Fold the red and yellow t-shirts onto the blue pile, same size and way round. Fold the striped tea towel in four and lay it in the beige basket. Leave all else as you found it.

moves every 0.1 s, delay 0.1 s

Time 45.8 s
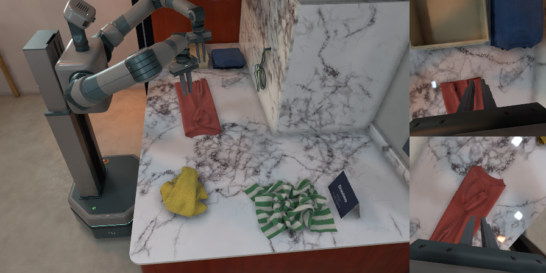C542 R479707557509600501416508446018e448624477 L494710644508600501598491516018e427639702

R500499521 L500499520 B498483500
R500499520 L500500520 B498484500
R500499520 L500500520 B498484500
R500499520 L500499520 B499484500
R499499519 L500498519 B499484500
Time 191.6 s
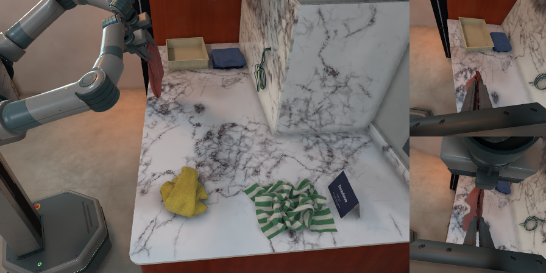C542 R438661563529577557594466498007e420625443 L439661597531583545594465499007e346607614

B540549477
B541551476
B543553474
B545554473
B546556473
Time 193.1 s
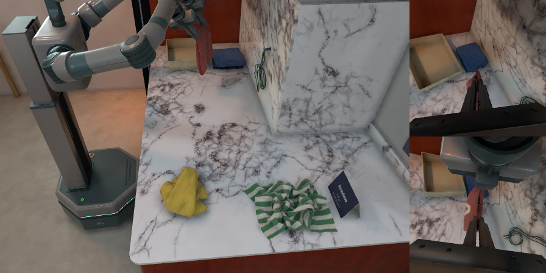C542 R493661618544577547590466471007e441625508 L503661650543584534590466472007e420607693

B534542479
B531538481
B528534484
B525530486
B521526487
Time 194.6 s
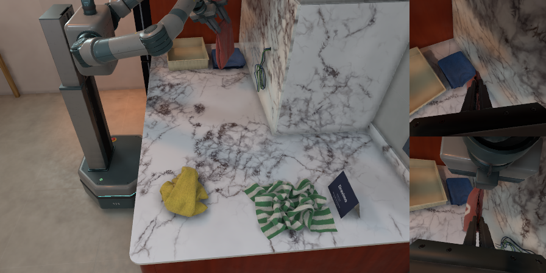C542 R516661633549577542586466462007e452625527 L530661664546584530586466462007e449607713

hold
hold
R498499501 L498499501
R498499507501503501500 L501499506501502501500
R498499515502505502500 L504499512502505502500
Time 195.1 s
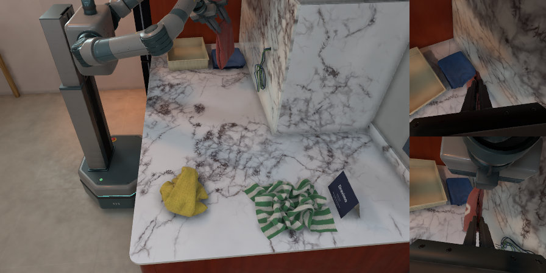C542 R517661633549577542586466462007e452625528 L530661664546584530586466462007e449607714

R498499526503509504500 L507499521503509504500
R498499535504511505500 L509500528504512505500
R497499541505513506500 L510500532505513506500
R496500542505514507500e511491543 L511500532505514507500
R497500541505514507500 L511500531505514507500
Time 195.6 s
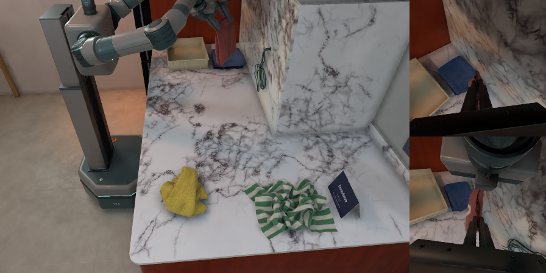C542 R516661646549578539582474448007e457622542 L534661674545585527582474448007e448609721

R497500540505514506500 L510500530505514506500
R497500540505514506500 L509500530506514506500e499506513
R498500540506514506500 L509500530506514506500e500505510
R498500540506514506500 L509500529506514506500
R498500539506514506500 L509500528505514506500
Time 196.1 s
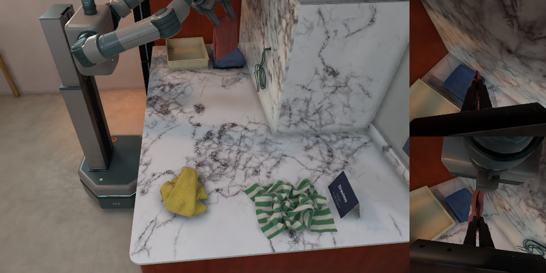C542 R515662663549580534571487431007e460619561 L539662687541588525571487431007e447612727

R498501539506514505500 L508501528506514506500
R498501539506513505500e501500544 L507501528506513505500
R498502539507513504500e500501542 L507502527507513504500
R498503539507513503500e499503541 L507503526507513503500
R499504538508513502500e500506540 L507505526508513503500
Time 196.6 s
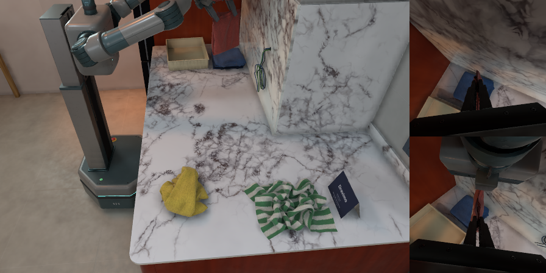C542 R515663681548582532556499417007e460618579 L543663699539589525556498417007e447615732

R499506538508513502500e499508540 L506506526508512503500
R500508538508512503500e498509540 L506508525508512502500
R500509538508512503500 L506509524508513502500
R500510538508512502500 L506510525507513503500
R500511538508513502500 L505511525507513503500
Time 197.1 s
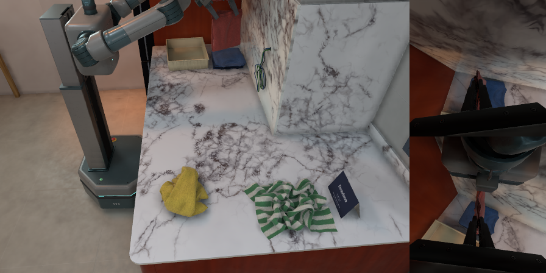C542 R515667698551581531539510409007e458621597 L546667711540587527539510409007e446618737

R500512538508513502500 L505511524507512503500
R501512537507513502500 L505512524508512502500
R501513537507512502500 L504513523508513503500e500508508
R501513536507512502500 L503513522508513503500
R500512530507511502500 L503511519506511502500
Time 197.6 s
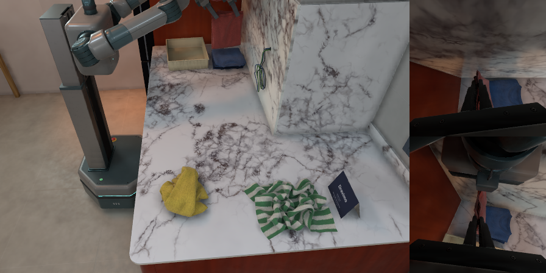C542 R516673715553580529521521405007e454627615 L549673722541586529521522405007e445621742

R500509523506508501500 L502509514505508501500
R499504513504505501500 L501505507503505501500
R499501505
hold
hold
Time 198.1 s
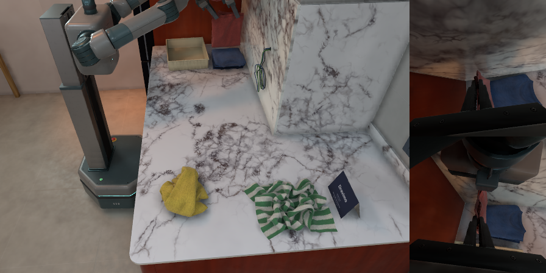C542 R517676723554579529511527405007e451630623 L550676727542586530511527405007e444623744

L498498499
hold
hold
hold
R498498497 L498498497
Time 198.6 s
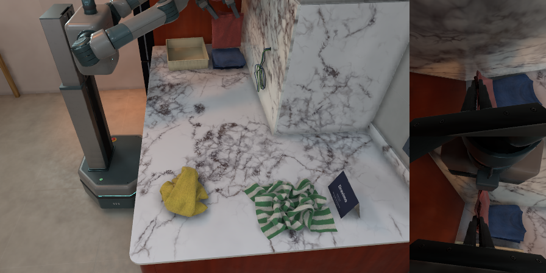C542 R516676723554579529512527405007e451630623 L550676727542586530511527405007e444623744

R498498496 L498497497
hold
L498498498
hold
hold
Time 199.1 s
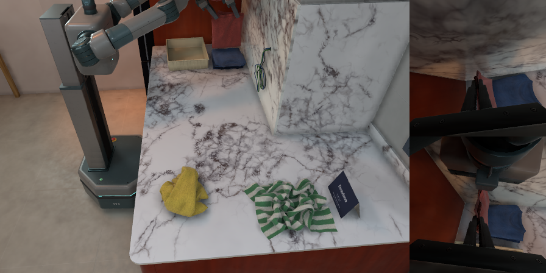C542 R516676722554579529512528405007e452630622 L549676726542586530511527405007e444622744

hold
hold
hold
hold
hold
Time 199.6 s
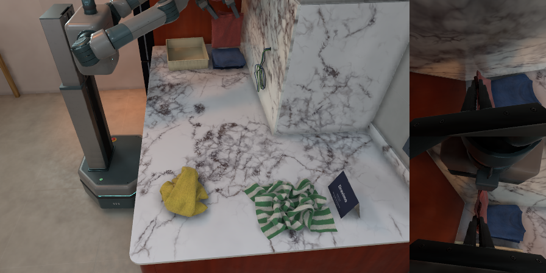C542 R516676722554579529512527405007e452630622 L549676726542586530512527405007e444622744

hold
hold
hold
hold
hold
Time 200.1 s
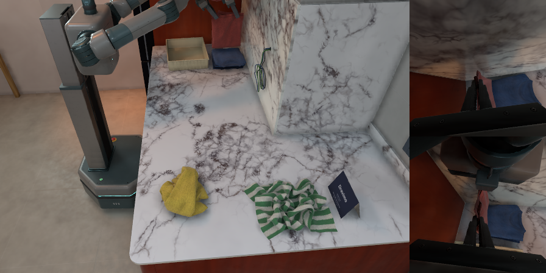C542 R516676722554579529512527405007e452630622 L549676726542586530512527405007e444622744

hold
hold
hold
hold
hold
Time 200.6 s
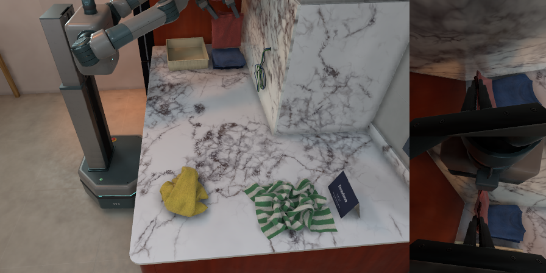C542 R516676722554579529512527405007e452630622 L549676726542586530512527405007e444622744

B499503500
B499505500
B499504500
hold
hold
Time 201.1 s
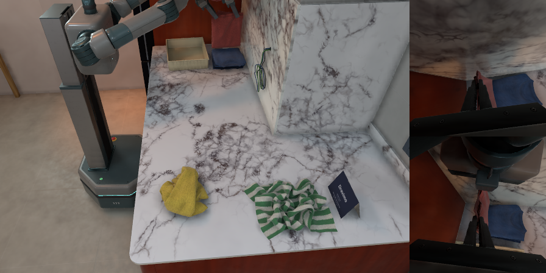C542 R516676724554579529512527405007e451630623 L549676728542586530511527404007e444622745

hold
hold
hold
hold
hold
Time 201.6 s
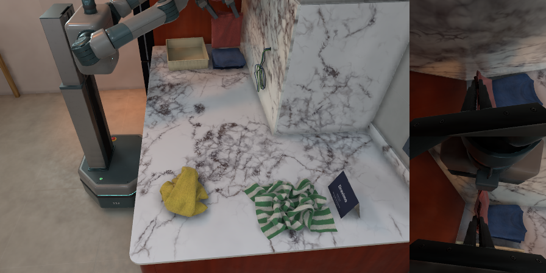C542 R516676724554579529512527405007e451630623 L549676728542586530512527405007e444622745

hold
hold
hold
hold
hold
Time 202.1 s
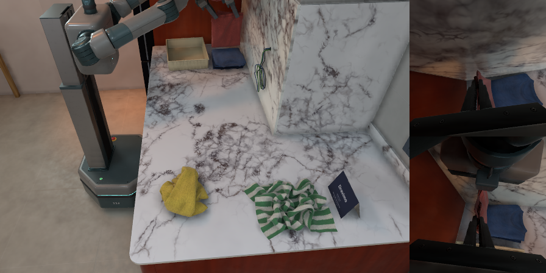C542 R516676724554579529512527405007e451630623 L549676728542586530512527405007e444622745

hold
hold
hold
hold
hold
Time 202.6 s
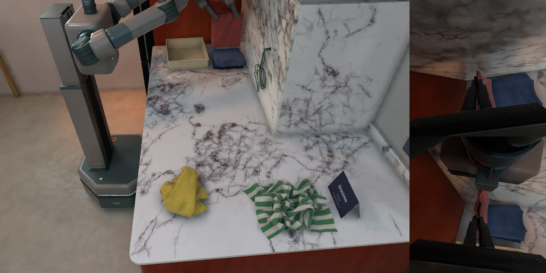C542 R516676724554579529512527405007e451630623 L549676728542586530512527405007e444622745

hold
hold
hold
hold
R498504498501500500500 L498504499501500500500
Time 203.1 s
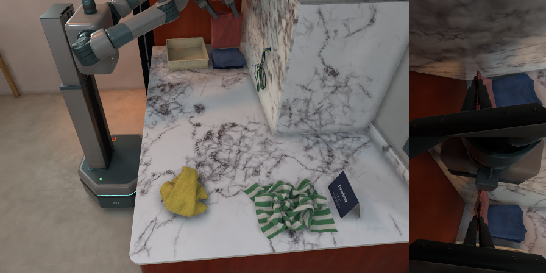C542 R516676724554579529512527405007e451630623 L549676728542586530512527405007e444622745

R498511498503500500500 L498511499503500500500
R498520498505500500500 L498520499505500501500
R499526497507500501500 L499526497507500501500
R500529493508500501500 L499529493508500501500
R500530489508500501500 L500530488508500501500
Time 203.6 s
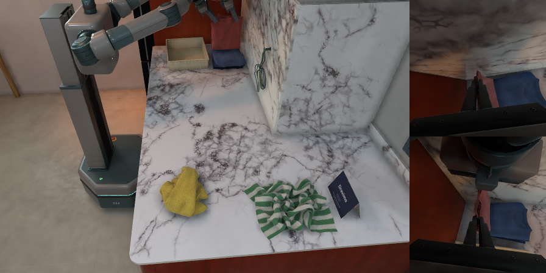C542 R516684723554577535512534407007e456636617 L549685727541584536512534407007e446626744

R500528484508500501500e516519468 L500528483508500501500
R500526480508500501500 L500526480508500501500
R500523477508500501500 L501523478508500500500
R500521475507500501500 L501520476507500500500e515508472
R501520473507500501500 L501519473507501500500
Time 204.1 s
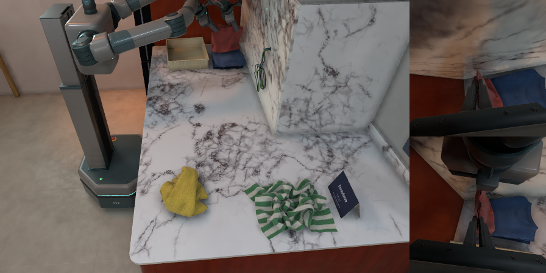C542 R517696715553573543511545411007e463643603 L550696719540580545511545411007e452630735

R501518471507500501500 L501517471506500501500
R501517470506500501500 L501517470506500501500
R502517470506500501500e508518464 L502517470506500501500
R502518472506500502500e506519464 L502518472507500501500
R502519473507500501500e505521464 L502518473507500500500
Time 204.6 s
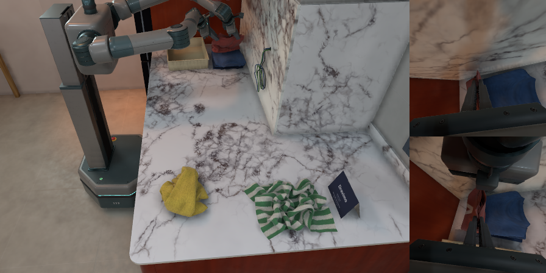C542 R518704703552569550510553416007e467650586 L551704707539576552510553416007e458634722

R501520473507500501500e504525465 L501519473508500500500
R501520473508500501500e503527465 L501519473508501500500
R501520473508500501500e502526465 L501520473508501501500
R501521474508500501500 L501520474507500501500
R501522474507499501500 L501521474507500501500
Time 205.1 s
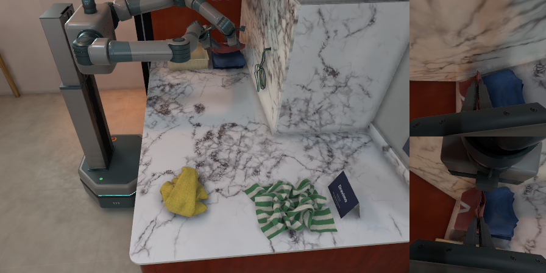C542 R519713692551564557509562422007e468660570 L552713696538570560509562422007e462641707

R502521475507499501500 L502520475507500500500
R502521475507500501500 L501521475507500500500
R501521476507500500500 L501520476507500500500
R501518479506500500500 L500517479506500501500
R500513484504500500500 L500513484
